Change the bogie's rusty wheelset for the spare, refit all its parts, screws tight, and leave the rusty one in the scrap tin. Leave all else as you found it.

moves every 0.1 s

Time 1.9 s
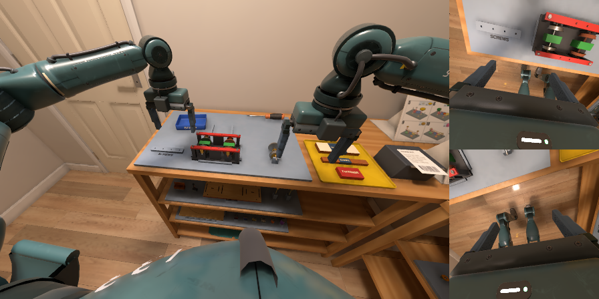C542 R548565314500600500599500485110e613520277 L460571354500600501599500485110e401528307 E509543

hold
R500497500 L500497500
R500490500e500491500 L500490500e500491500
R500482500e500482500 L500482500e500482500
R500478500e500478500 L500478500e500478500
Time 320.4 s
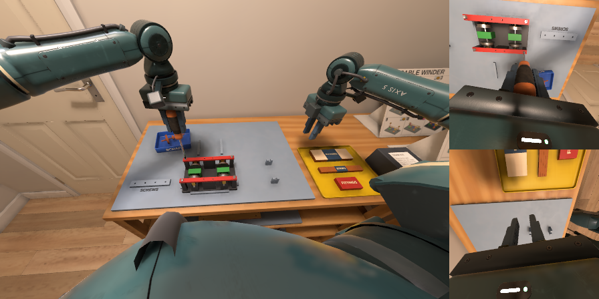C547 R573588350500600500524500403023e620540292 L465571337500600500401500514029e410521286 E482547

L500495499500479500500
L499497500500456500500e501493499
L499499500500446500500
L500500500500444500500
L500500500500443501500e501495499
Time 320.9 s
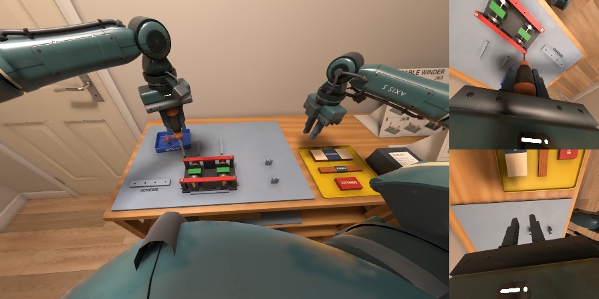C547 R573588350500600500524500403023e620540292 L465570337500600500418500443029e410519285 E482547

L500500499500443501500
L500500499500443500500e501491498
L500500499500443500500
L500499500500443500500
L500500500500444500500e502493499
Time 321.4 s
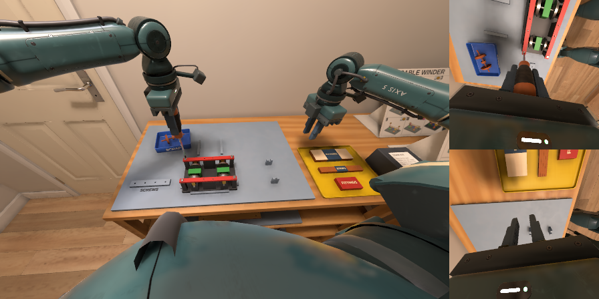C547 R573588350500600500524500403023e620540292 L465570337500600500512500401029e410516284 E482547

L500500500500444501500
L501499499500443501500e503490498
L500500500500443500500
L500500500500444500500e503490497
L501500500500443500500
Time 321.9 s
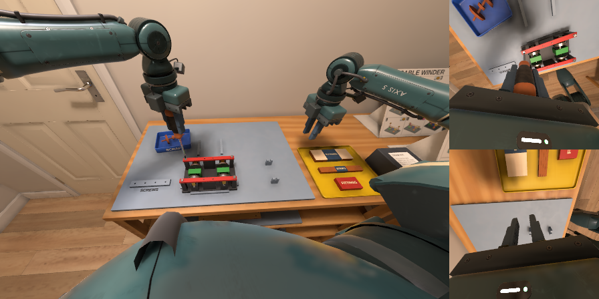C547 R573588350500600500524500403023e620540292 L465570337500600500593500462029e412511283 E482547

L501499500500443500500
L500500500500443500500e504490498
L500500500500444500500
L501500500500444500500e506488497
L500500500500443500500
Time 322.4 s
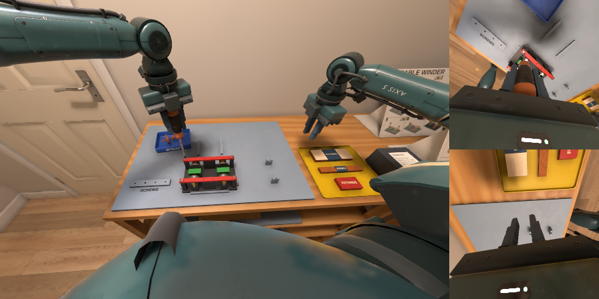C547 R573588350500600500524500403023e620540292 L465571337500600500578500563029e414505282 E482547

L500499501500443501500
L500500500500447501500e508489498
L500504500500467500500
L500506500
L500505500500498500500
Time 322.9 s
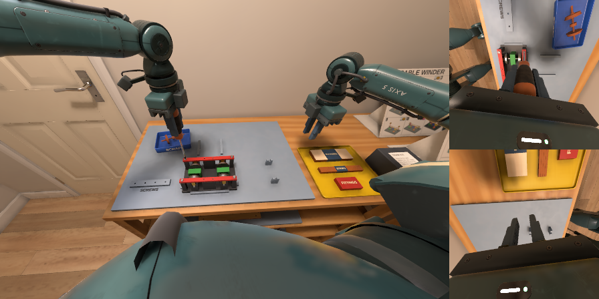C547 R573588350500600500524500403023e620540292 L465572337500600500516500599029e417502281 E482547

hold
hold
L500505500500525499500
L500505500500549499500e493512503
L500506500500558499500e493512503
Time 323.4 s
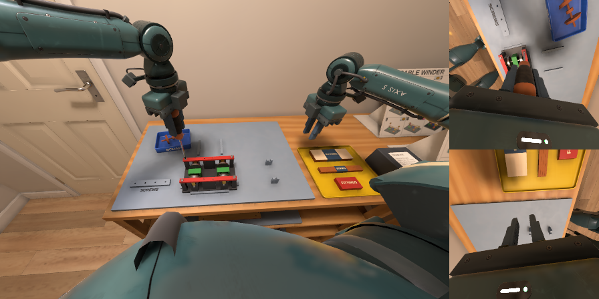C547 R573588350500600500524500403023e620540292 L465571337500600500548500587029e416504282 E482547

L500506500500559499500e493512503
L500506500500559499500e493513503
L500506501500559499500e493514503
L499505501500560499500e493514503
L499505501500560499500e494513503
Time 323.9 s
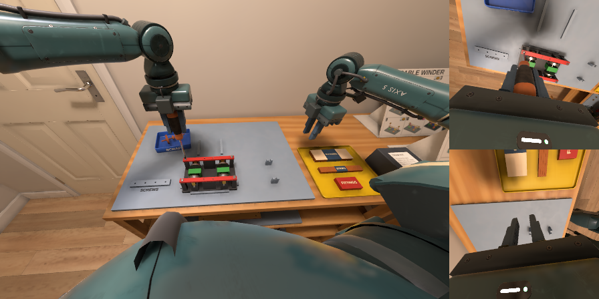C547 R573588350500600500524500403023e620540292 L465572337499600500600501497029e413509283 E482547

L500505501500559499500e494513502
L500505501500559499500e495512502
L500505501500559499500e496511502
L500505501500559499500e495511501
L500505501500559499500e496512502
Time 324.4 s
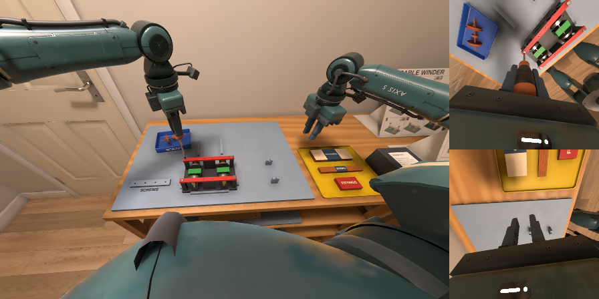C547 R573588350500600500524500403023e620540292 L465572337499600500543500410029e411514285 E482547

L500505501500559499500e495512501
L500505501500559499500e497509501
L500505501500559499500e497509501
L500505501500560499500e497509501
L500505501500560499500e498509502
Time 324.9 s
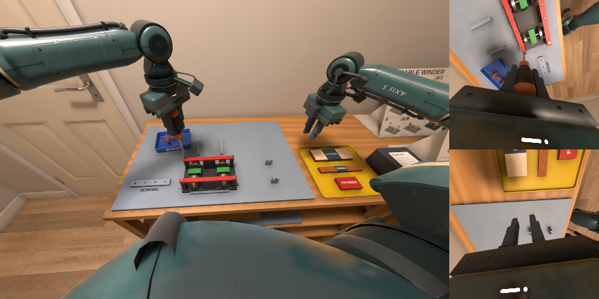C547 R573587350500600500524500403023e620540292 L465571337499600500440500420029e410518285 E482547

L500505501499559499500e499508502
L500505500500556499500
L500505500500536499500
hold
L500505500500505500500
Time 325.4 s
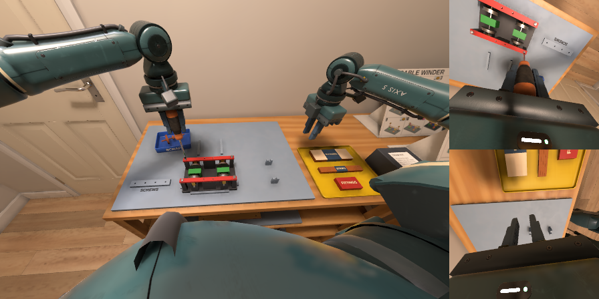C547 R573588350500600500524500403023e620540292 L465572337500600500402500480029e410521286 E482547

hold
L500505500500506500500
L500505500499520500500
L500505500499536500500
L500505500500544500500e499506501
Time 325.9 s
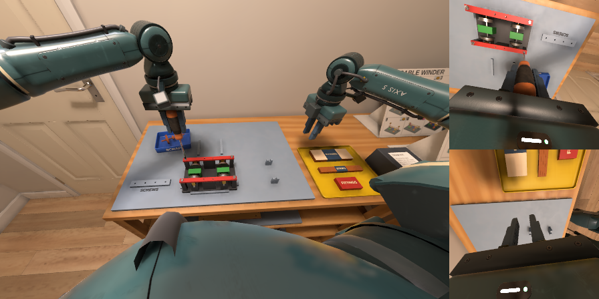C547 R573588350500600500524500403023e620540292 L465572337500600500400500506029e410522286 E482547

L500505500500543499500e499505501
L500505500499528500500e500502500
L500505500500512500500
hold
hold
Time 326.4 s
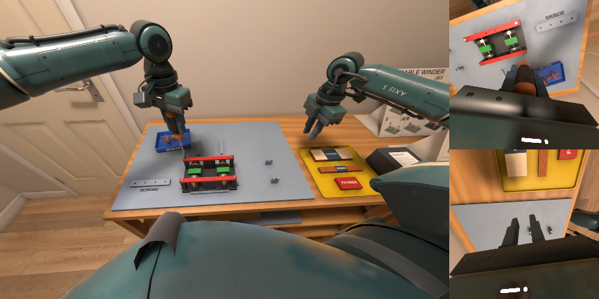C547 R573587350500600500524500403023e620540292 L465571337500600501409500542029e410522286 E482547

L500505500499498500500
L500504500499493500500
L500497500500493500500
L501490500500493500500
L506489501500478500500
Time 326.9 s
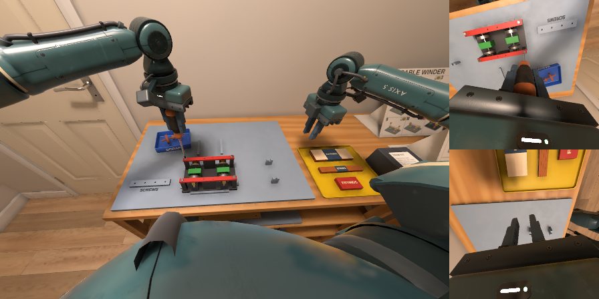C547 R573588350500600500524500403023e620540292 L465570337500600500405500532029e410521286 E482547

L511494501500460500500e509491502
L514498500500449500500
L516498501500445500500
L516499501500444500500e514493504
L516499501500443500500e514491503
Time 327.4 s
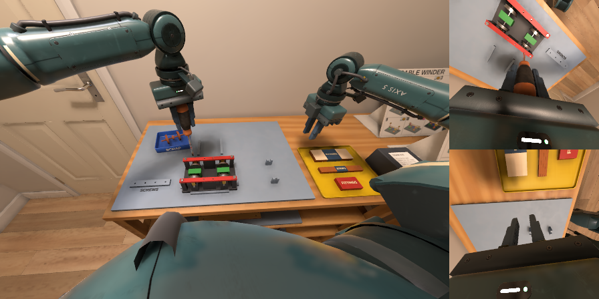C547 R573588350500600500524500403023e620540292 L473568338500600500417500445029e416517288 E482547

L516499501500443500500e514492503
L516499501500443500500e515492503
L516499501500443501500e515492502
L516499500500443500500e515494503
L516499500500444500500e514493501
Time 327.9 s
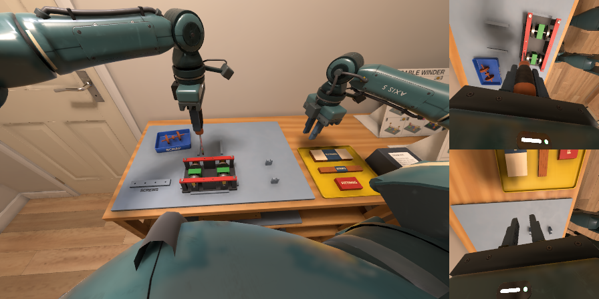C547 R573588350500600500524500403023e620540292 L482568338500600500509500400029e424513289 E482547

L515499501500444500500e516491501
L516498501500443500500e517491501
L516499501500443500500e517492500
L516499501500443500500e517492500
L516499501500443500500e518493500
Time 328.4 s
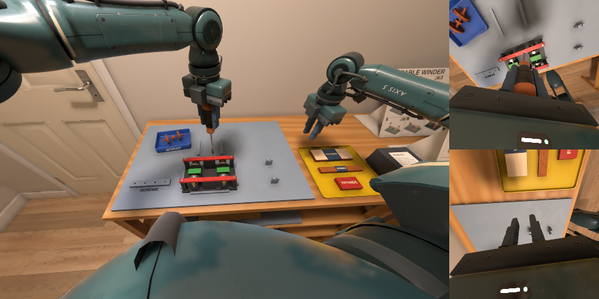C547 R573588350500600500524500403023e620540292 L491567339500600500592500460029e433508289 E482547

L516498501500443500500e518493499
L516499501500443500500e518493498
L516499501500443500500e519492498
L516499500500443500500e519493498
L516498501500444500500e520494497
